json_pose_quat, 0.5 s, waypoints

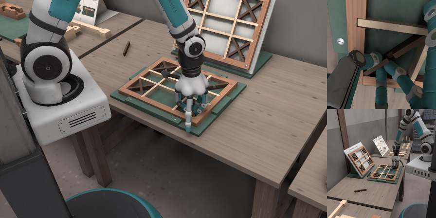R 448 -64 32, 0 1 -100, 92 -39 -1, 8, tips 0 -12 147, 90 -29 145, 7 9 147, -7 10 146, -89 -29 145. Base. Camera -15 -822 769, 33 70 -63, 87 -48 -8
{"arm": {"position": [0.448, -0.064, 0.032], "rotation": [0.004, -0.834, -0.551, -0.002], "gripper": 0.008, "thumb": [0.000, -0.012, 0.147], "index": [0.090, -0.029, 0.145], "middle": [0.007, 0.009, 0.147], "ring": [-0.007, 0.010, 0.146], "little": [-0.089, -0.029, 0.145]}, "base": [0.000, 0.000, 0.000]}

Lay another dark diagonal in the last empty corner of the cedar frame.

{"arm": {"position": [0.449, -0.064, 0.032], "gripper": 0.016, "thumb": [0.000, -0.016, 0.146], "middle": [0.009, 0.012, 0.147], "ring": [-0.010, 0.014, 0.146], "little": [-0.090, -0.029, 0.145]}}
